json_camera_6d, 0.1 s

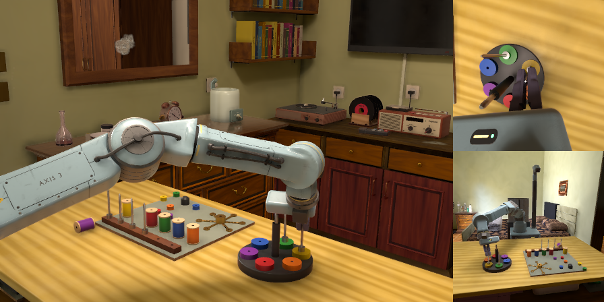R 174 167 1102, 13 73 67, 96 8 -27, 4. Base. Camera 527, 1 -97 -25
{"arm": {"position": [0.174, 0.167, 1.102], "rotation": [0.250, -0.682, 0.688, 0.959, 0.077, -0.272], "gripper": 0.004}, "base": [0.000, 0.000, 0.000]}

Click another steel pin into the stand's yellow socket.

{"arm": {"position": [0.174, 0.165, 1.101], "rotation": [0.250, -0.682, 0.688, 0.959, 0.077, -0.272], "gripper": 0.019}, "base": [0.000, 0.000, 0.000]}
